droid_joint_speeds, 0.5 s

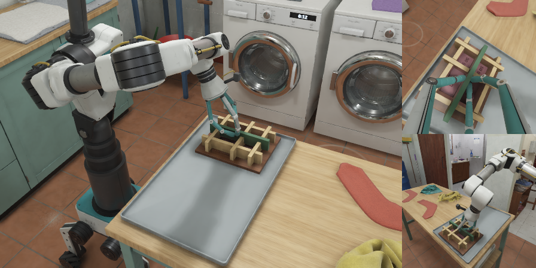R joints 125 9 -107 108 -97 74 11, 516 100 65, 45 1 -89, 0 -100 -1, 10, tips 0 -15 200, 8 6 198, -8 5 199. Torso joints 217. Base. Camera 902 -824 857, -38 68 -62, 89 46 -4

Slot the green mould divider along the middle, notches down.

[-0.03, -0.02, -0.02, 0.00, -0.04, -0.01, 0.02, 1.00, 0.000, 0.000, 0.000, 0.000, 0.000, 0.000, 0.000, 0.000, 0.000, 0.000, 0.000, 0.000, 0.000]
